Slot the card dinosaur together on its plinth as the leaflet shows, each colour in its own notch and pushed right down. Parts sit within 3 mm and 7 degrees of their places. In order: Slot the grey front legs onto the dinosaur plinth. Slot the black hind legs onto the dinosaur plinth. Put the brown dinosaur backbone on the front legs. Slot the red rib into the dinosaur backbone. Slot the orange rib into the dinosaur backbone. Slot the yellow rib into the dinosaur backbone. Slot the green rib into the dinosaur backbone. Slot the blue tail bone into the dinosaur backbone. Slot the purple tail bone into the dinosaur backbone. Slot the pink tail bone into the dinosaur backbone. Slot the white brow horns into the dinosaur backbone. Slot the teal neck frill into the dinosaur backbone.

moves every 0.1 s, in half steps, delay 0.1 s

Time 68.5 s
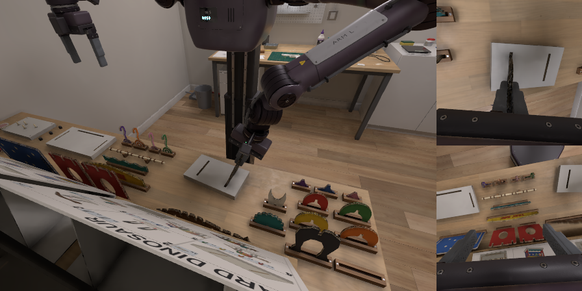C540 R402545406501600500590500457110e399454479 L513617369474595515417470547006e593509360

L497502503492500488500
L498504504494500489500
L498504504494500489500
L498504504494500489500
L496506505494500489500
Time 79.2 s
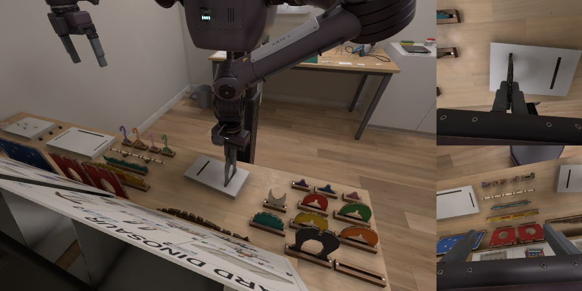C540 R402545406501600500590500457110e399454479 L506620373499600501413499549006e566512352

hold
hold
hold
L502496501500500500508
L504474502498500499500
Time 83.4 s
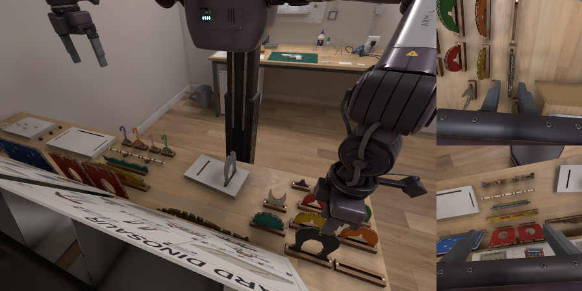C540 R402545406500600500590500457110e399454479 L556608308500600500464500407028e596506362

L499500502
hold
L499498502
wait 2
L498516504
L497536503
L499548502
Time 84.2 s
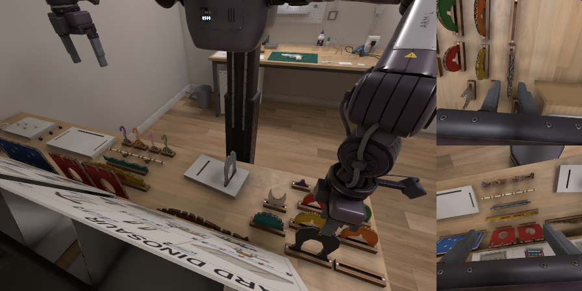C540 R402545406500600500590500457110e399454479 L555609308500600500464500407028e596507361

L502550501
L501534503
L499514502
Le491498496
hold
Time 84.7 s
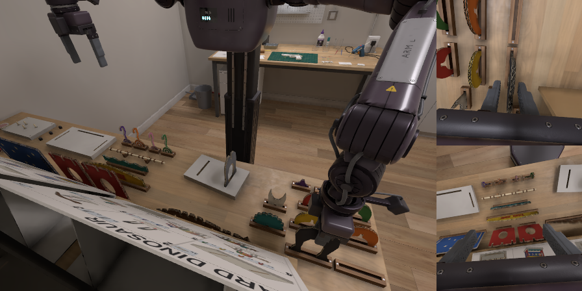C540 R402545406500600500590500457110e399454479 L555620308500600500464500407028e592511360

hold
L500498504500500500472
hold
hold
hold
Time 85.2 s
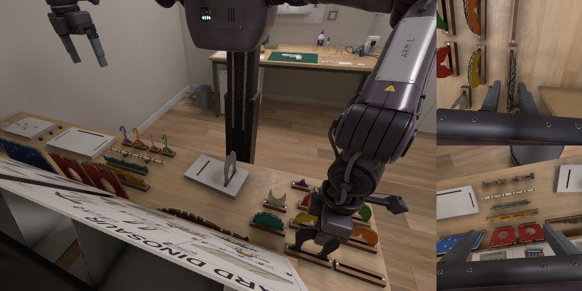C540 R402545406500600500590500457110e399454479 L555620308500600500464500407021e592511360

hold
hold
hold
hold
Re504508495 L501472503
L500442504502502501500
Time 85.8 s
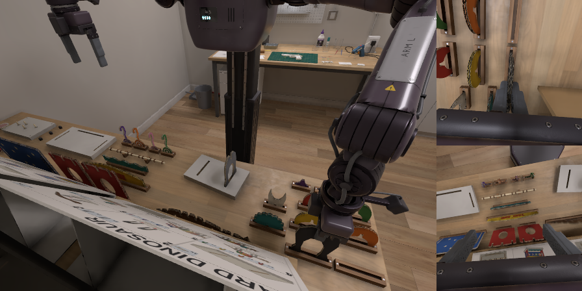C540 R402545406500600500590500457110e399454479 L555619308500600499464499407006e593511360

L496416509502508501500
L487402514501516503500
L479406524503524503500
L473416532504530506500
L467426538503534508500e510466508
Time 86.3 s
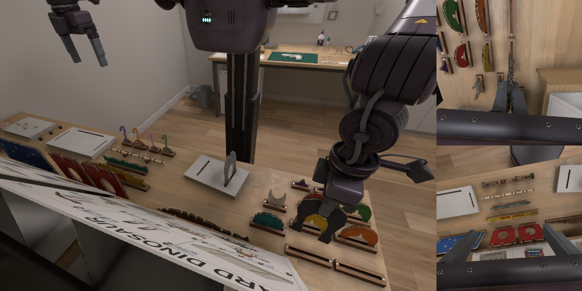C540 R402545406500600500590500457110e400455480 L552596312497600501451500413006e599504363

L460434544503534508500e506458507
L455440550503534508500e502460505
L450448557504534510500e504472506
L446456562503534512500e503488503
L445462564503532512500e501492503
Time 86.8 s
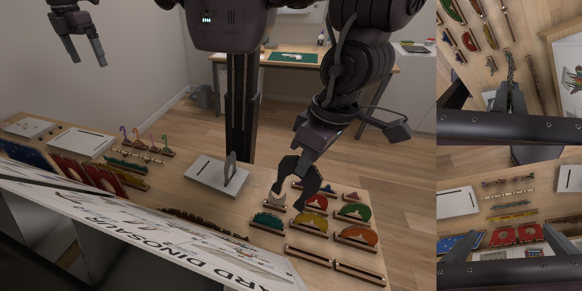C540 R402545406500600500590500457110e400455480 L540579325490599506426496433006e603495367

L444468565503532512500
L442476567501534513500
L439482568500534515500
L441488568499532513500
L441496568499532513500
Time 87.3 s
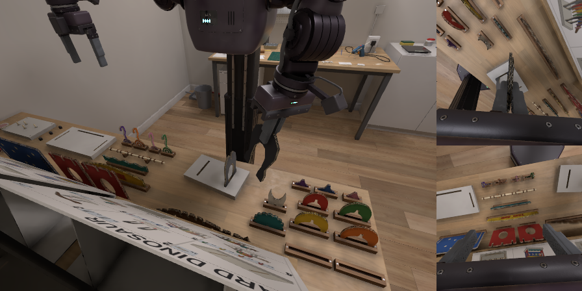C540 R402545406500600500590500457110e400456480 L523573343480597511409486460006e603494367

L441500568499532513500
L441506568496532514500
L442514567495532511500
L442520565493532510500
L445526564492532510500
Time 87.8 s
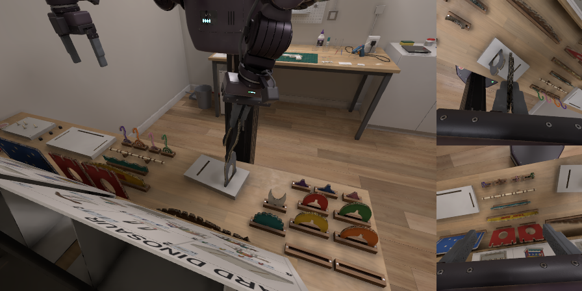C540 R402545406500600500590500457110e400456480 L507575361474595515403476490006e598494363

L448536561492532508500
L452544558491532505500
L456552553491532505500
L460558548491532507500
L468566541491532507500e441528481
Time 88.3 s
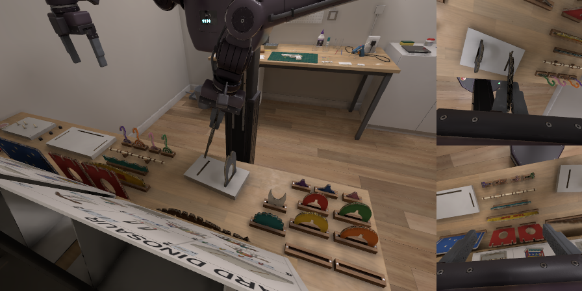C540 R402545406500600500590500457110e400456480 L493587377474595516407471523006e583498356

L474574535491530505500e442530484
Re499498491 L481576525491524505500e455536490
L489574517493520506500e467538495
L497560507497512503500
L501544503
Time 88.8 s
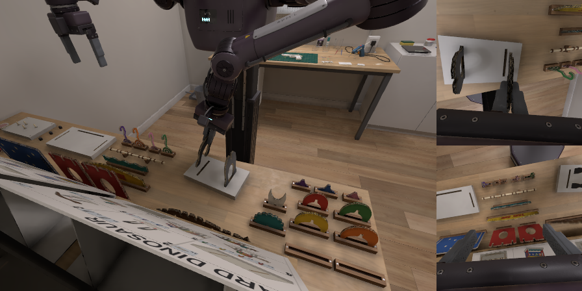C540 R402545406501600500590500457110e400455480 L487607384474595516417469546006e569507352

L502524501499502502500
hold
hold
hold
hold
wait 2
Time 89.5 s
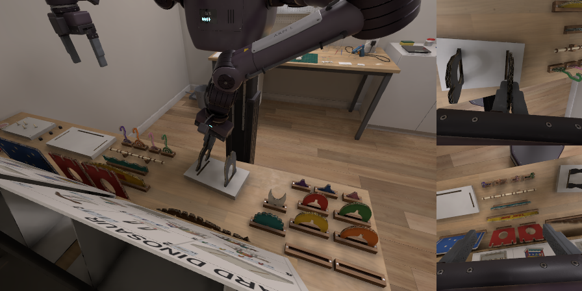C540 R402545406501600500590500457110e400455480 L486612384473595516418469548006e567510352

L504498500
hold
hold
hold
L502510501
L502518501
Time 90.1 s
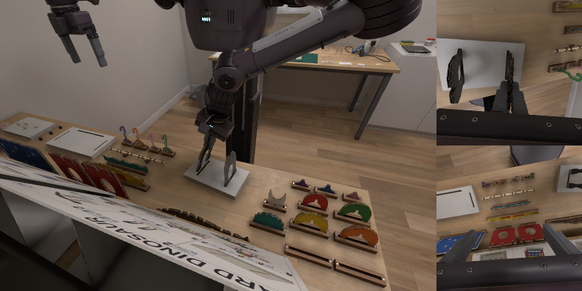C540 R402545406501600500590500457110e400455480 L487612384473595516418469548006e568510352

L502512501
hold
L504500502
hold
hold
hold
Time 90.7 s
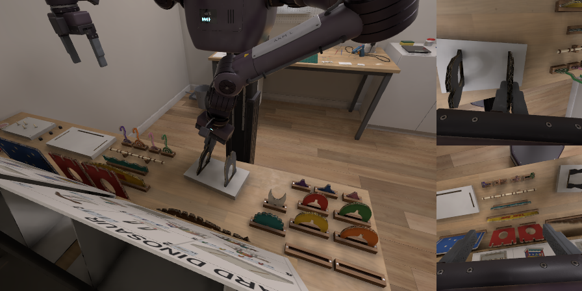C540 R402545406501600500590500457110e400455480 L487614384473595516418469548006e567512352

L501500503
L501502503
L502504501
L504506500
L507504499
L508502497
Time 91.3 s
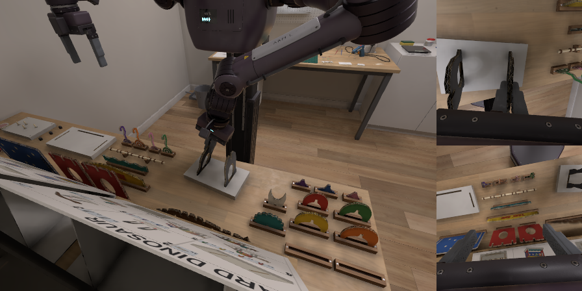C540 R402545406501600500590500457110e400455480 L487616384473595516418469548006e567512352

L507502499499498497500
L507502499
L504500500496500494500
L502500501494500489500
L499500502492500488500
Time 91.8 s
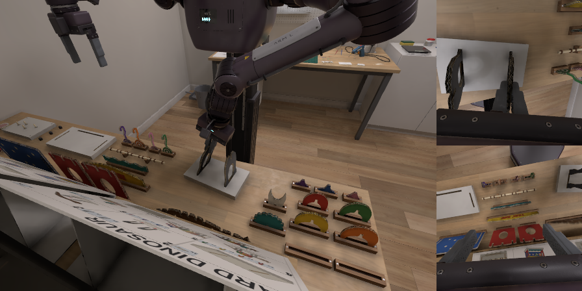C540 R402545406501600500590500457110e400455480 L487616384474595515417470547006e568512352

L499500502492500488500
L499500502494500489500
L499500502494500489500
L498500504492500488500
L498502504492500488500
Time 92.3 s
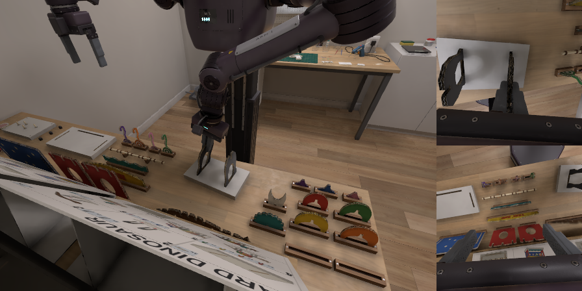C540 R402545406501600500590500457110e400455480 L485615385482598511415479548006e559512351

L499502502494500489500
L499502502494500489500
L500502504493500491500
L500502504493500491500
L499502502494500489500
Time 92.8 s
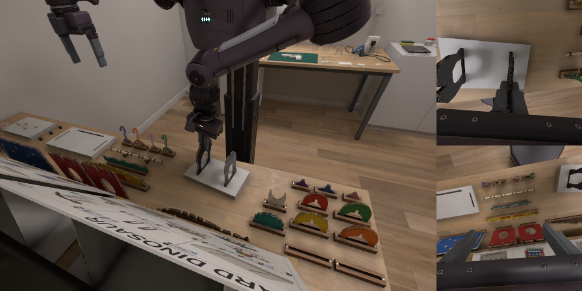C540 R402545406501600500590499457110e400455480 L483616386489599506414488549006e550512352

L498502504494500489500
L498502504494500489500
L498504504493500491500
L498504504495500491500
L499504502495500491500
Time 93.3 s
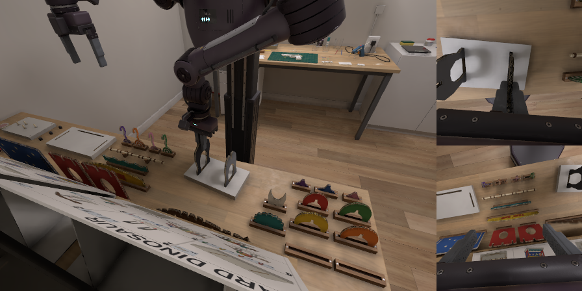C540 R402545406501600500590500457110e400455480 L481616387497600502413496549006e540512354

L501506503
L504510502
L504510500
hold
L504502500
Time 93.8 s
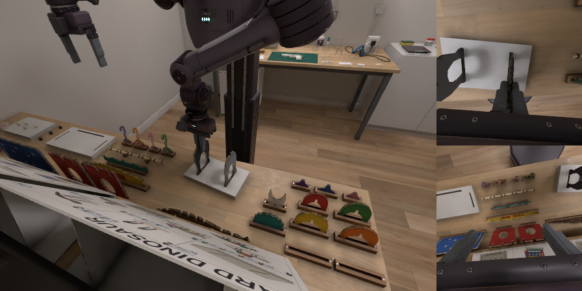C540 R402545406501600500590500457110e400455480 L480618388499600501413499549006e537513355

hold
hold
L502500501500500500500
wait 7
L502498501500500500510
L502498501500500500506
hold
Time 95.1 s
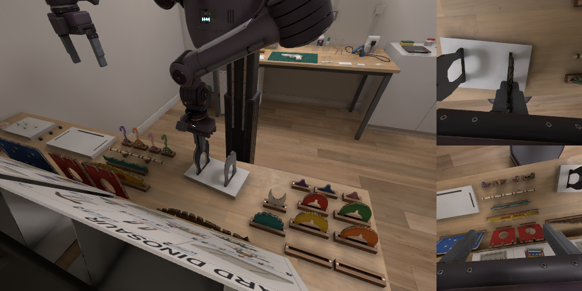C540 R402545406501600500590500457110e400455480 L480618388499600501413499549006e536513355

hold
L504494502500500500506
L504474500498500499500
L504446500
L504420502
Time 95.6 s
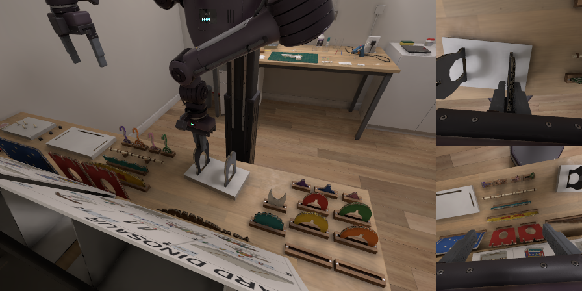C540 R402545406501600500590500457110e400455480 L480616387500600500413500549012e537512355

L503410497500498500509
L505444478501486498500
L506486461501472498500
L504508458500464500500
L504512465500462500500
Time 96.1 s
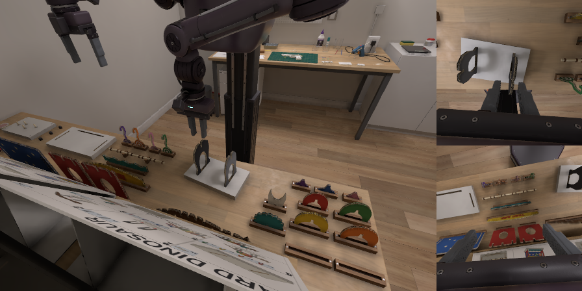C540 R402545406501600500590499457110e400455480 L481600383500600500408500539028e541504353

L504512469500462500500
L503514473500464500500
L504514471499464502500e507506499
L504514469499464502500e512508498
L506512470500464500500e509514499
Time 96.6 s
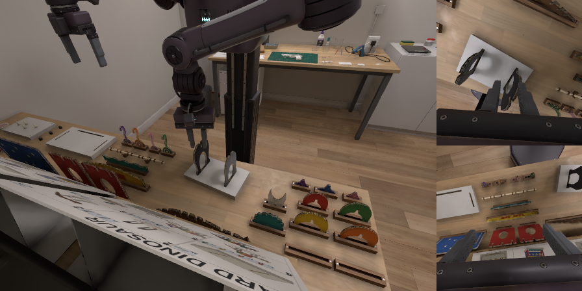C540 R402545406501600500590499457110e400455480 L481604374500600500400500505028e545506352

L505514472500462500500e509512499
L504516471500462500500
L504514471500464500500
L504512471500464500500
L505514472499464502500
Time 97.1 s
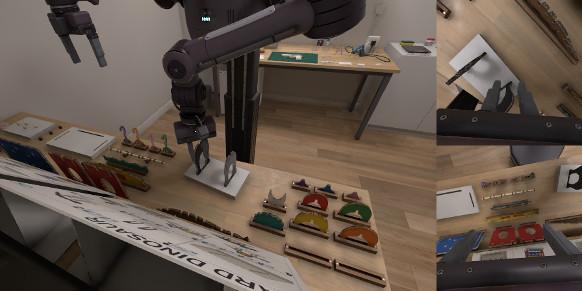C540 R402545406501600500590500457110e400455480 L481608365500600501405501469028e548510352

L506514470499464502500
L505516472500464500500
L504514471500464500500
L504514471498464499500
L504514471498462499500
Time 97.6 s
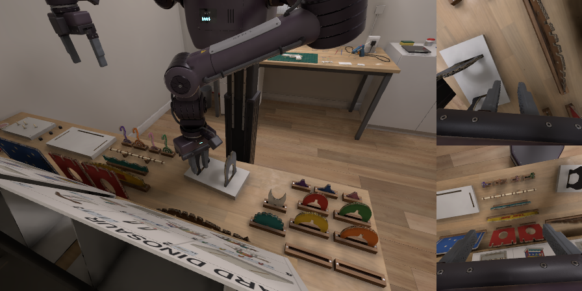C540 R402545406501600500590500457110e400455480 L482612357500600501421500438028e550514352

L503514473500464500500
L505514474500466500500
L504514476499468502500
L503512477499472502500
L504510480500476500500
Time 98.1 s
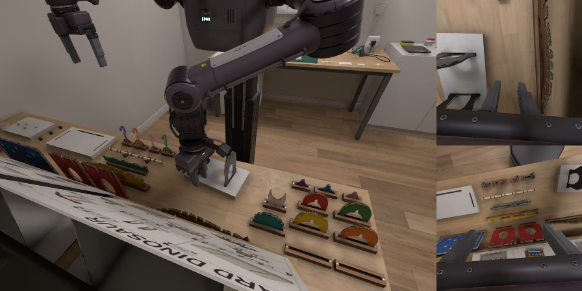C540 R402545406501600500590500457110e400455480 L482617349500600500447500415028e550518353

L503508482500480500500
L503508484500484500500
L503508484499488502500
L504508486
L504504491500498500500
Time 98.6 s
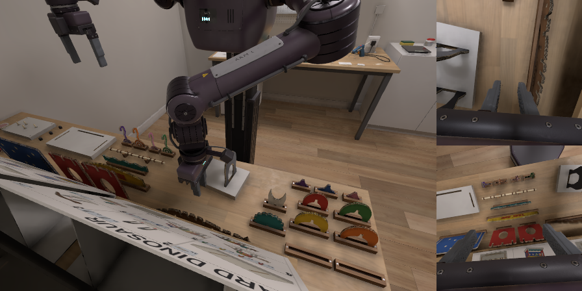C540 R402545406501600500590499457110e400455480 L482620343500600500463500407028e549520353

hold
hold
hold
hold
L494502478492500503500e487494499
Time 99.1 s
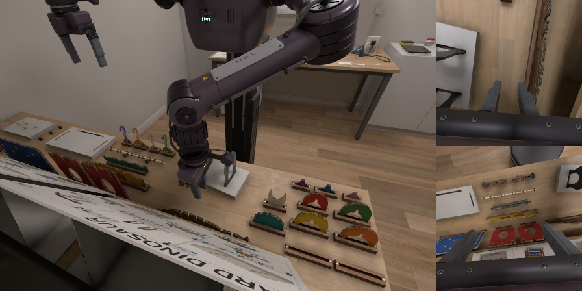C540 R402545406501600500590500457110e400455480 L482620342500600500464500407028e549521354

L483508452487500505500
L480514444490500504500
L484522450
L491532470
L499538493
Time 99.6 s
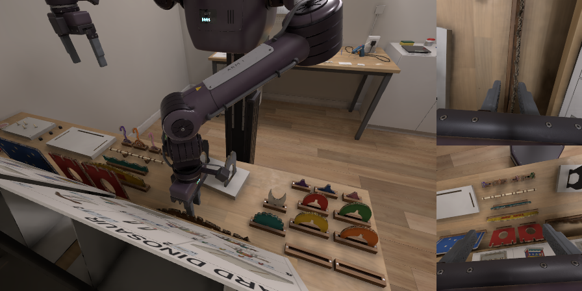C540 R402545406501600500590500457110e400455480 L478625330498600494464493407028e544521354

L504530502
L504516502
L504504502
hold
hold
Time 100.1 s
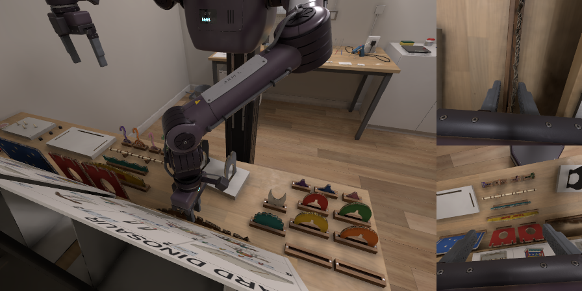C540 R402545406501600500590500457110e400455480 L478631330497600494464493407028e541525356

L502500501500500500472
hold
hold
hold
hold
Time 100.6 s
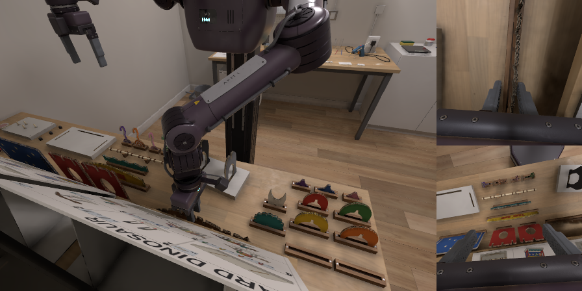C540 R402545406501600500590500457110e400455480 L478631329498600494464493407018e541525356

hold
hold
hold
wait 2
L505474504
L504448506
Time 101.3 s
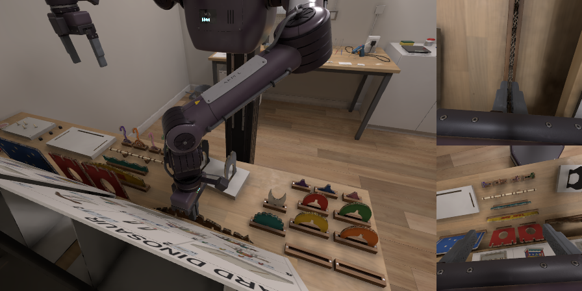C540 R402545406501600500590500457110e400455480 L478631329497600493464492407006e541525356

L506424511
L509416521503502499500
L515422541505504498500e526458489
L522436561505506498500
L525448574505508498500
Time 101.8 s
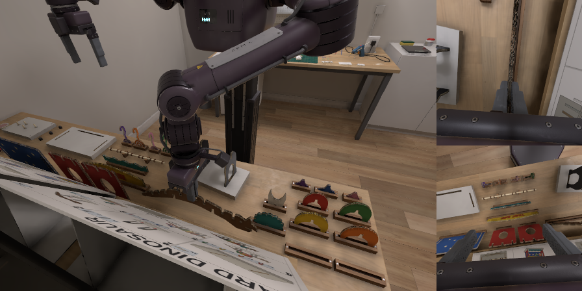C540 R402545406501600500590499457110e400455480 L479612335498600495462495408006e548516353

L529458582506508496500e518464494
L528466588506508496500e510456496
Re501496492 L527470590505508498500e512462498
L529476590503506499500e510464498
L530482589503506499500e502468501
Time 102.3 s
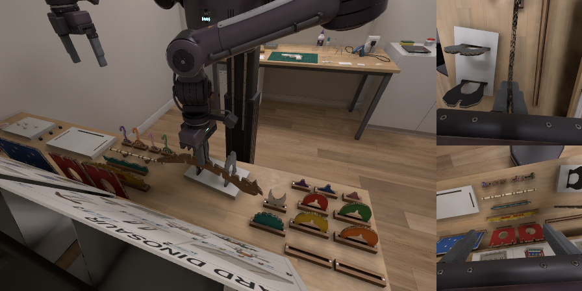C540 R402545406501600500590499457110e400455480 L486601357500600499455499411006e555506351

L529484582503508499500e500478500
Re499500493 L525486574502506501500
L519492558500504500500
L513496540e489488500
L507496520
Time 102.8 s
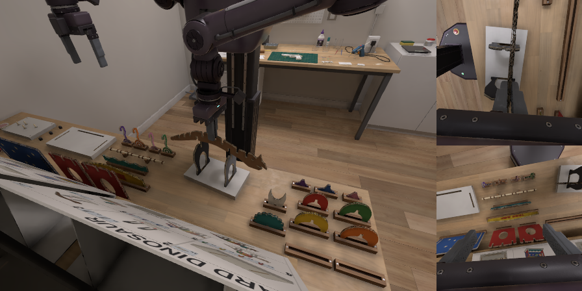C540 R402546406501600500590499457110e400455480 L493597378500600500451500413006e556502351

L503500508
hold
hold
Re503508497 L504498506
L506498511
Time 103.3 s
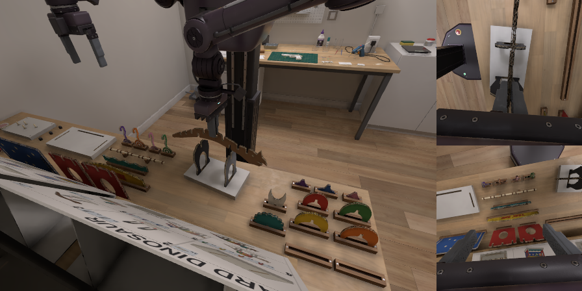C540 R402545406501600500590500457110e399454479 L493597380500600500450500413006e554500351

hold
hold
hold
hold
hold
L504500502
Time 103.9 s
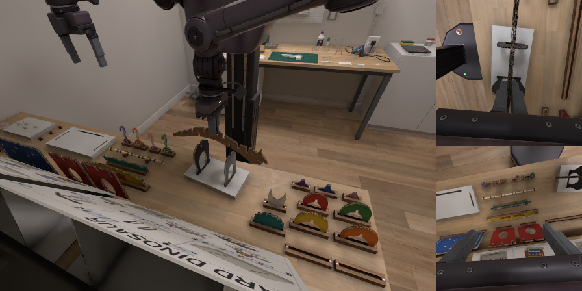C540 R402545406501600500590500457110e400455480 L494597381500600500450500413006e554500351

hold
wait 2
L504518502
L504538502
L504546502
L504542502
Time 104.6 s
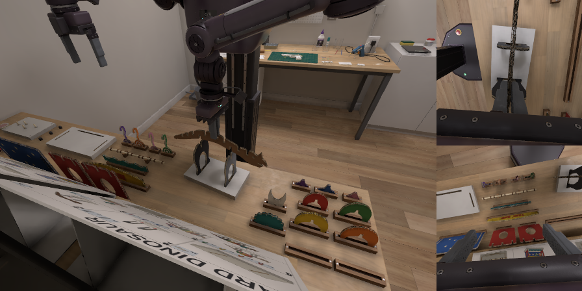C540 R402545406501600500590500457110e400455480 L494601381500600500450500413006e554503351

L502524501
hold
hold
hold
hold
L502500501
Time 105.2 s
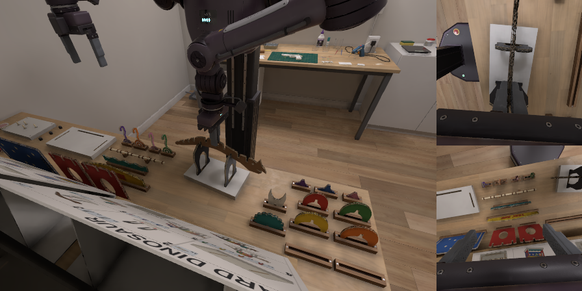C540 R402545406501600500590500457110e400455480 L494607381500600500450500413006e553507351

L502504501
L502508501
L502510501
L503510499
L504498502
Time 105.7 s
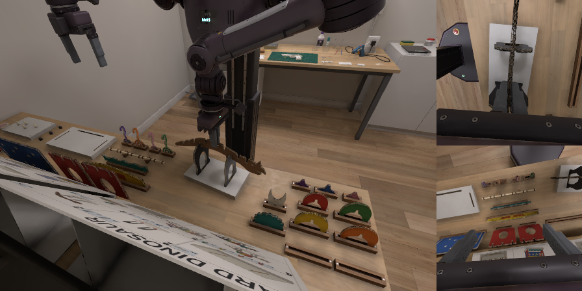C540 R402545406501600500590500457110e400455480 L494608381500600500450500413006e553507351

hold
hold
L502500501
hold
hold
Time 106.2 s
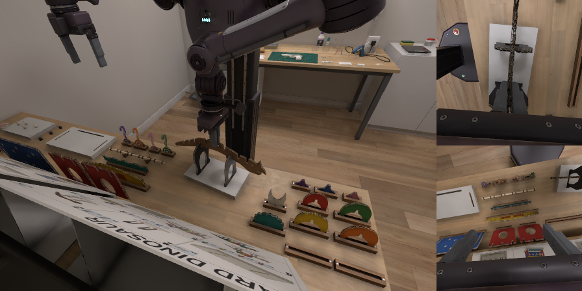C540 R402545406501600500590500457110e400455480 L494608381500600500450500413006e553507351

L502494501
L500490500
hold
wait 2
L504500502
L503504503
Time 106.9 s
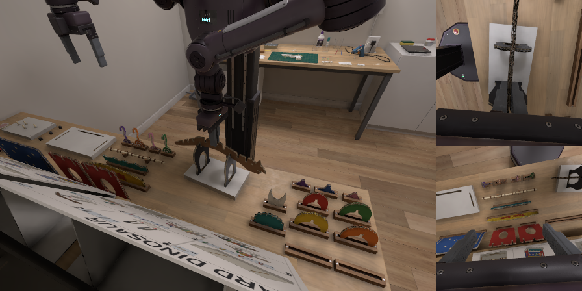C540 R402545406501600500590500457110e400455480 L493607381500600500450500413006e553507351

L503508503
L502508501
L502510501
L502500501
hold
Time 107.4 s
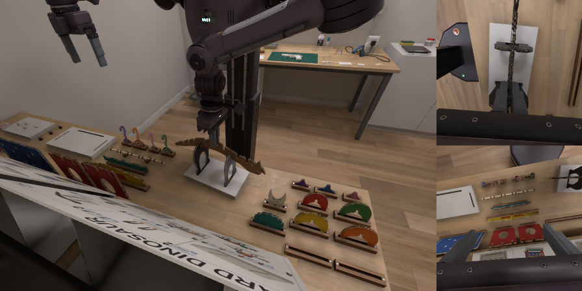C540 R402545406501600500590500457110e400455480 L493608382500600500450500413006e552508351

L502500501
hold
hold
hold
L504494500
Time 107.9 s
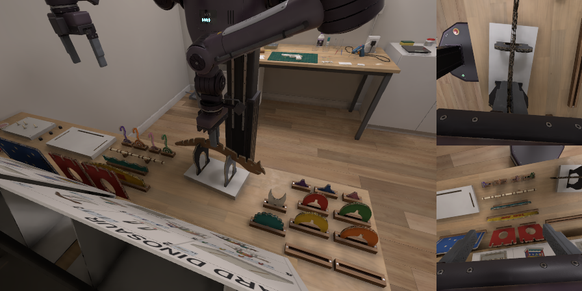C540 R402545406501600500590500457110e400455480 L493608381500600500450500413006e552508351

L504490500
L504492500
hold
hold
hold
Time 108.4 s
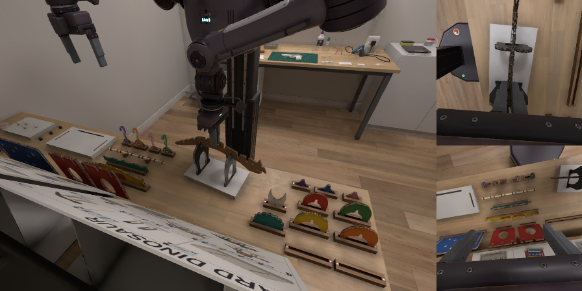C540 R402545406501600500590500457110e400455480 L494607381500600500450500413006e553507351

L502502501
L502506501
L502510501
L504512502
L502498501
hold
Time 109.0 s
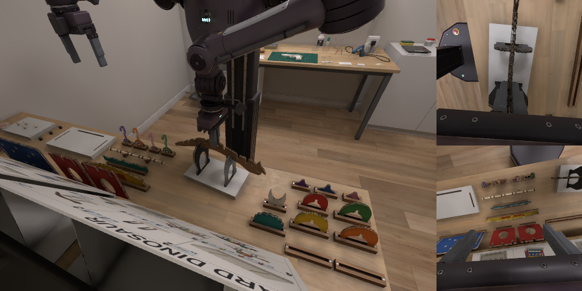C540 R402545406501600500590499457110e400455480 L494608381500600500450500413006e553508351

L502500501
L504500502
hold
hold
L504498502
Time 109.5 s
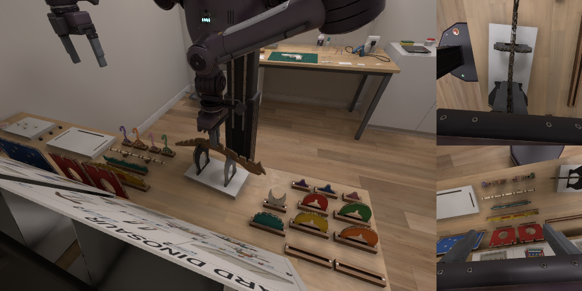C540 R402545406501600500590500457110e400455480 L494608381500600500450500413006e553508351

L504494502
L504492500
L504494500
hold
hold
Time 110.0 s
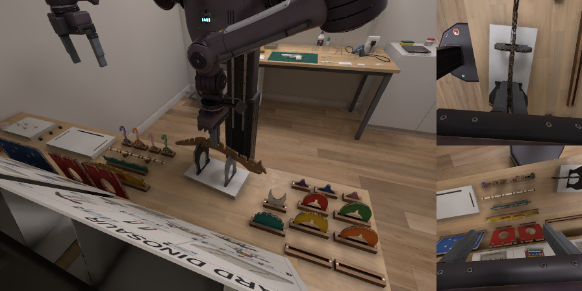C540 R402545406501600500590499457110e400455480 L494607381500600500450500413006e554507351

hold
L507500499501500503500
L510500498502500505500
L510504498505500509500
L505508498506500511500
L502508501506500511500
